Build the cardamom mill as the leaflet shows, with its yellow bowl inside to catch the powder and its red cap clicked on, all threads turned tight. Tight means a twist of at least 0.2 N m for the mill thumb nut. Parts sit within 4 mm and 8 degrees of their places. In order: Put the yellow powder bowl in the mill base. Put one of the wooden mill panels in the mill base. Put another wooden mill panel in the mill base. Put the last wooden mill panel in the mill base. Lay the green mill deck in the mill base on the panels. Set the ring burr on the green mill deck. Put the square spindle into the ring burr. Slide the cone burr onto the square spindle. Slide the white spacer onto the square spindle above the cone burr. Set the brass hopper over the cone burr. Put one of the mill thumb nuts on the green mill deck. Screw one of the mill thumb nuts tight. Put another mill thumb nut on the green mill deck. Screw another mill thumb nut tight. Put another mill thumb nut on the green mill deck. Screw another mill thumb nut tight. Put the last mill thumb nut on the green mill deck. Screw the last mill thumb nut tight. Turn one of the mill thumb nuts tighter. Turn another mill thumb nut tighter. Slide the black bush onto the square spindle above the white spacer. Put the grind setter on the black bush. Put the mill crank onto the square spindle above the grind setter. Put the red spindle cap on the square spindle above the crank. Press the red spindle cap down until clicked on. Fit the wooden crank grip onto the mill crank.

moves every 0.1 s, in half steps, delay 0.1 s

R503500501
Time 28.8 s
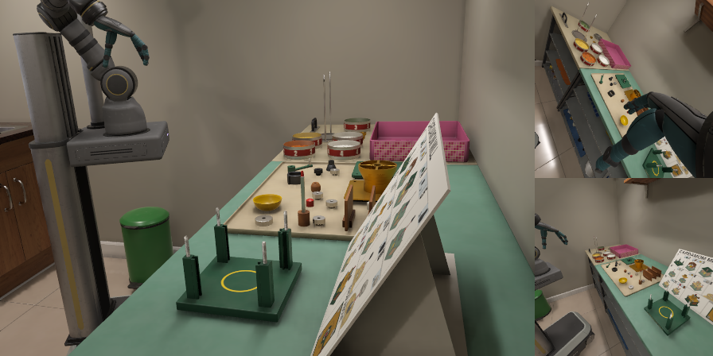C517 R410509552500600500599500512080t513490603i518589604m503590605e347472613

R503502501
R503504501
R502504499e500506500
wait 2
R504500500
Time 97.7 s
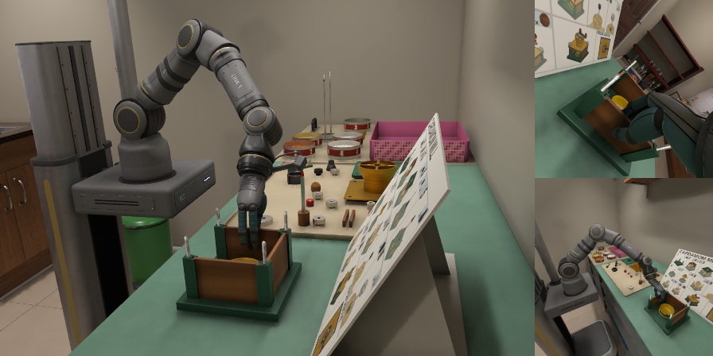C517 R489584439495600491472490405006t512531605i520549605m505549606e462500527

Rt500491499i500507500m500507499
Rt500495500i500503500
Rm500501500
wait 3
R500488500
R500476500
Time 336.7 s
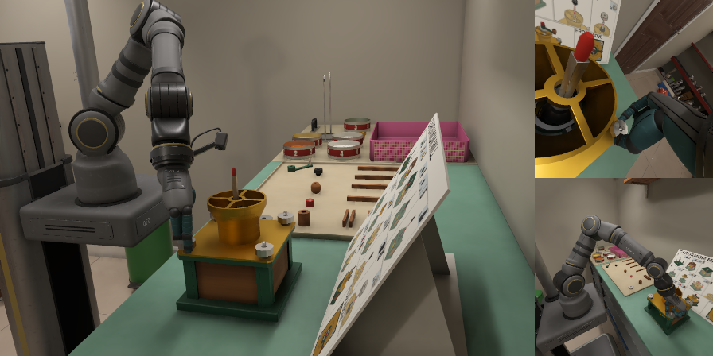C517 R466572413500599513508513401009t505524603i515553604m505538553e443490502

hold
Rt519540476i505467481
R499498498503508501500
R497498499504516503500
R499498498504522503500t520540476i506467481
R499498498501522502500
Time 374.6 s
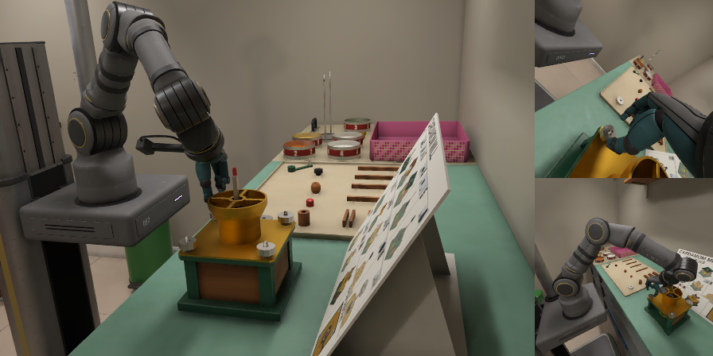C517 R474565443502600507526493596022t512515604i513564605m505536562e436492478

R500508500t500503500i500498500
R499516498t500507499i500494499m500500499
R501524497t500502500i500498500m500500501
R501524497t500498500i500501500
R501524497
R499520498497500499500
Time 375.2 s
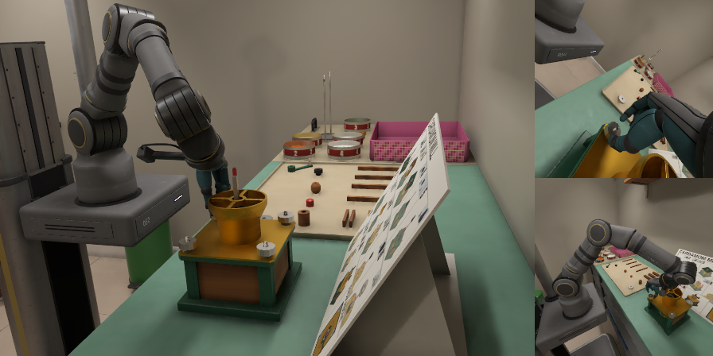C517 R474568443502600507527493596016t512519604i513561605m505536562e437493477

R499514498
hold
hold
Rt500503500i499498500
Rt500505500i499496500
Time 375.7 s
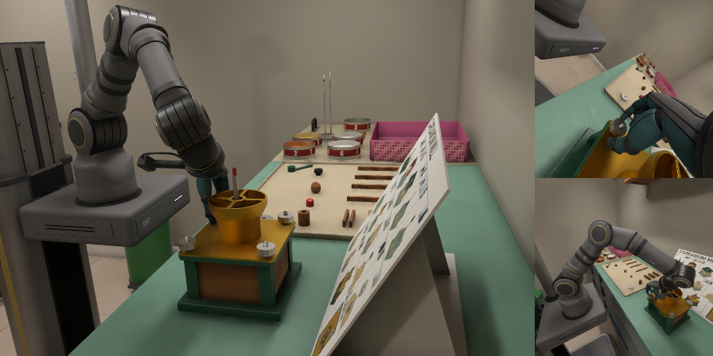C517 R474571443502600506527494596021t512516604i513563605m505536563e437494477

Ri500496500
Rt500504500i500495500
Rt500504500i500495500
hold
Rt500504500i500501500
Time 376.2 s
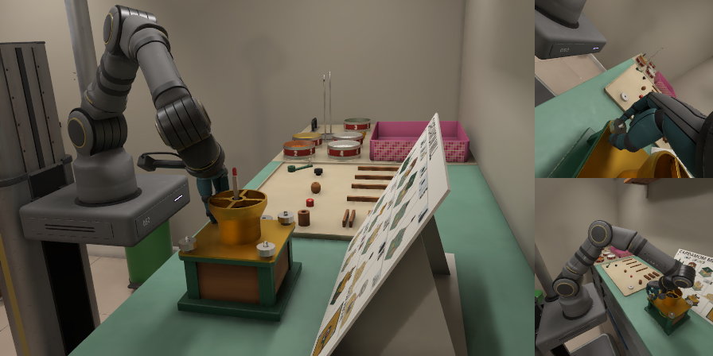C517 R474571443502600506527494596012t513522604i513558605m505536563e437494477

Rt501506498i501492498m500500499
Rt502522492i504477491m500500498
Rt504534483i506464482m500500497
Rt505538479i507462477
R500498500i506462478m500500497
hold
Rm501500497
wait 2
Rm500500497
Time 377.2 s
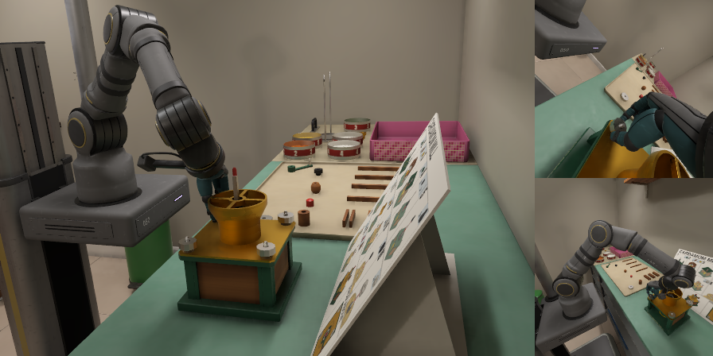C517 R474571443502600506527494596008t513526604i513556605m505536557e437494477

hold
hold
R501496502
Rm500501499
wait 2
R500496500503508501500
R500496500503516501500
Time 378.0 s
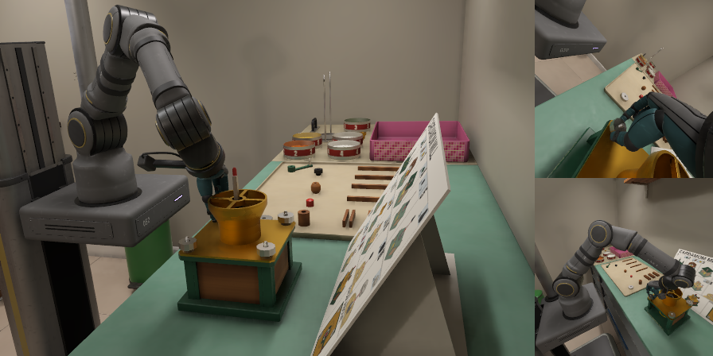C517 R474571443502600506527494596008t513525604i513556605m506537553e437494477

R500496500503520501500
R500496500500522500500
R500498500500522500500
R501496502500522500500
R501496502500522500500
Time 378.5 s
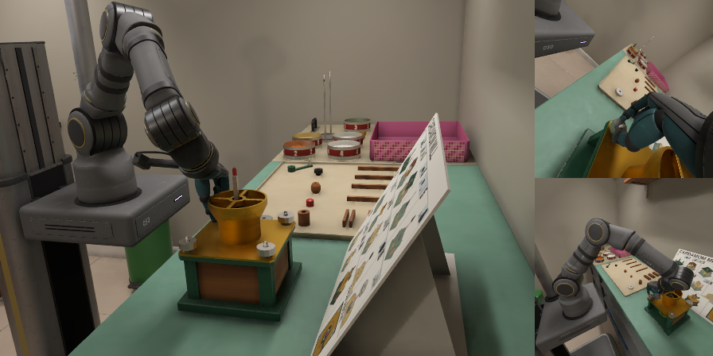C517 R474571443503600507542493591008t510526604i514556605m506537553e436492478

R503496501500522500500t510537479m500501499
R502496499500520500500
R502496499500520500500
R502496499500522500500e496490513
R502496499500522500500
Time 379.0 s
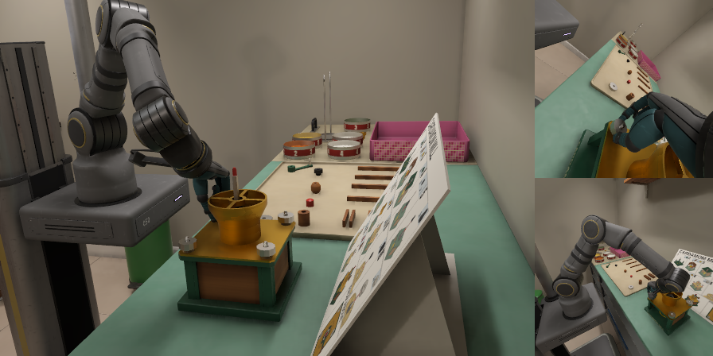C517 R474571443503600506556493582008t508526603i515555605m506538552e433490479

R502496499500518500500t514537478i506463478
R502496499500512500500
R504496498499508498500
R504496498499508498500
R502496499500508500500t516538478
